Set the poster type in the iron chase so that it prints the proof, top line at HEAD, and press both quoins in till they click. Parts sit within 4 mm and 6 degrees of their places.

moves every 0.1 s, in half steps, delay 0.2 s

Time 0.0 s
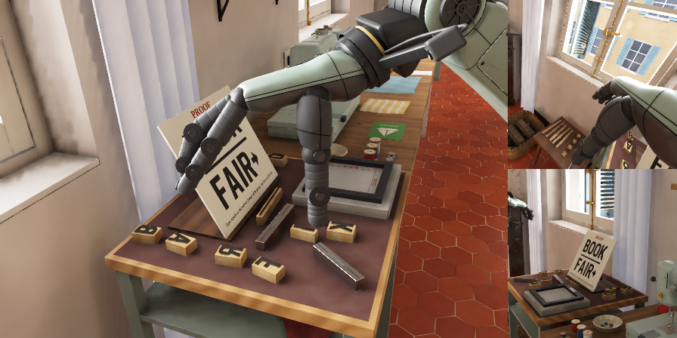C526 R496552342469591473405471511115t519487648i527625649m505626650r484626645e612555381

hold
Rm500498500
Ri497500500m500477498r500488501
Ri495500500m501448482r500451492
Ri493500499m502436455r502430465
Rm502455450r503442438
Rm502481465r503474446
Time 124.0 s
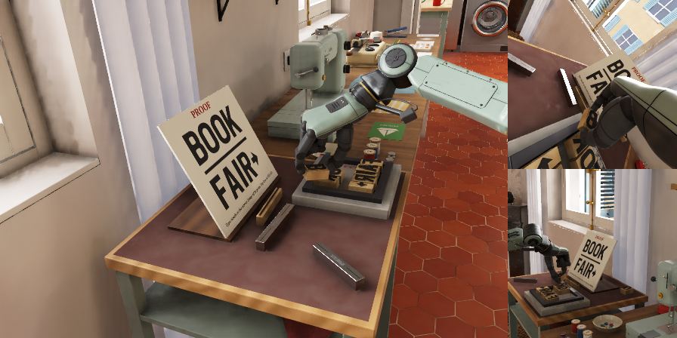C526 R526599452479597514403482484029t519522649i520586650m508554576r487551568e623558391

R549500585498554490500
R544500577500544491500
R537502562501534493500
R525506541502524495500
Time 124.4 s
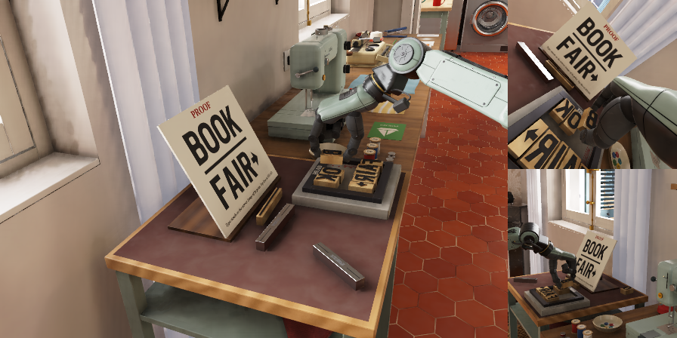C526 R537599471491598515404487525029t519522649i520586650m508554576r487551568e624558390

R514508522502514499500
R507508510
hold
hold
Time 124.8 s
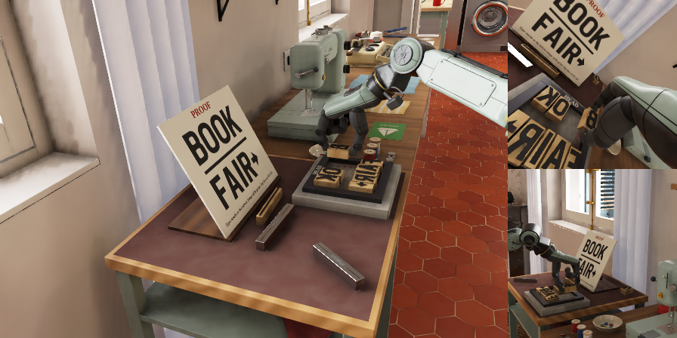C526 R542601478495599516409489539029t519522649i520586650m508554576r487551568e623558391

R500502500502500499500
hold
R500500500
hold
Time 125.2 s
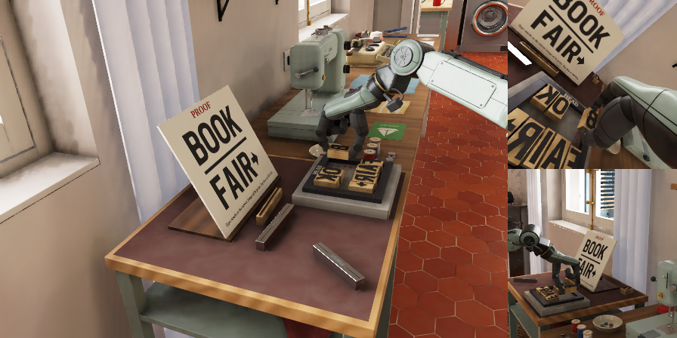C526 R542601479496598517409489539029t519522649i520586650m508554576r487551568e623558391

hold
R499500498501500502500
R500500496501500506500
R501504497501500508500
R501510497
R499516498501500502500
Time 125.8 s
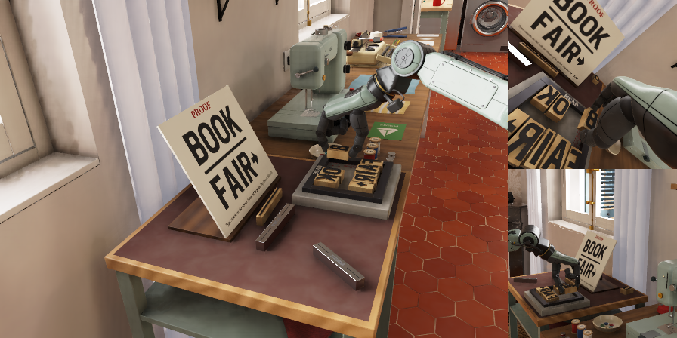C526 R542601478494598518409487539029t519522649i520586650m508554576r487551568e623558390

R500518500
R501516502
R501514502
R501512502
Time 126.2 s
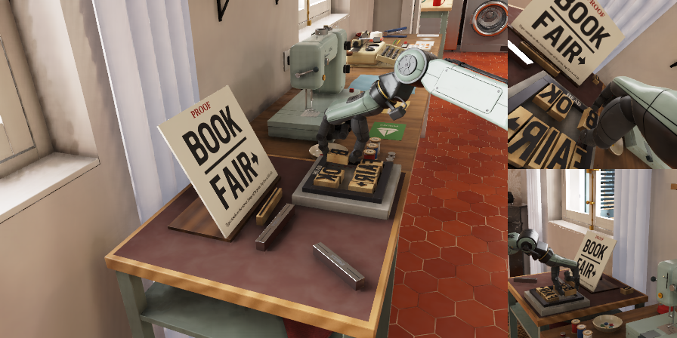C526 R542604478491598518409485539029t519522649i520586650m508554576r487551568e624558389

R502510504
R501508502
R500506500
hold
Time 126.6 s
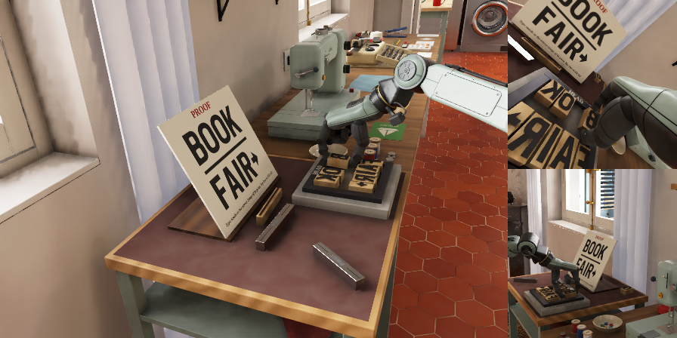C526 R542607479491598518409485539029t519522649i520586650m508554576r487551568e624558389

hold
Rt501507499i501493499
Rt500499500i500499500
Ri500501500
hold
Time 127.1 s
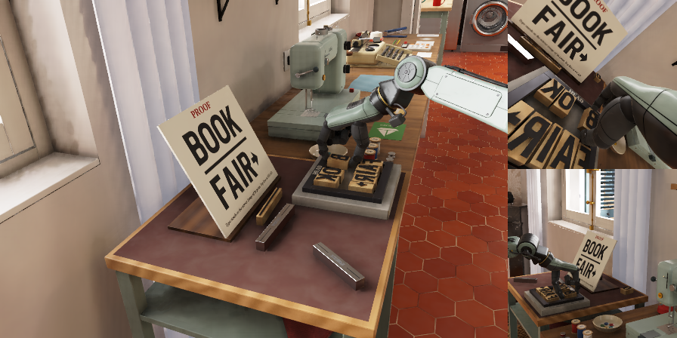C526 R542607479491598519409484539030t520521649i520586650m508554576r487551568e624558389

Rt500501500i500502500
Rt500499500i500502500
Rt500496500i500506500m500500501r500500501
Rt500495500i500510500m500499506r500498505
Ri500510500m500500507r500499506
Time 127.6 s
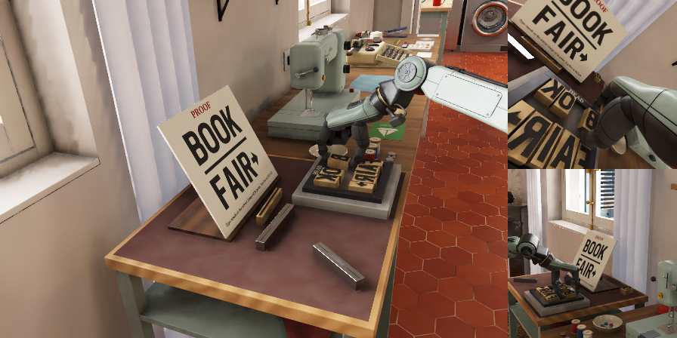C526 R542607479491598519409484539033t519519649i519587650m508554576r486551568e624558389

Ri500504500m500500507r500499507
R500492500t500496500i500499500m500500507r500499506
R500474500t501496500m500499506r500499505
R485462511502498504500t501500500
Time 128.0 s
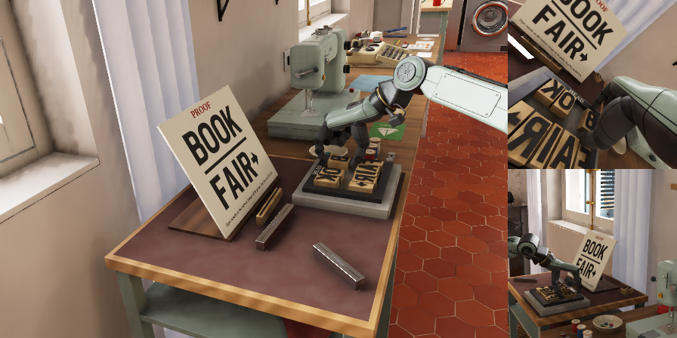C526 R542607479492598518409485539040t519516649i519597650m508553584r487549575e624558389

R461464531501496508500t500503500i500499500
R440476547504496514500t499504500
R429490556508494518500
R423498559510492517500
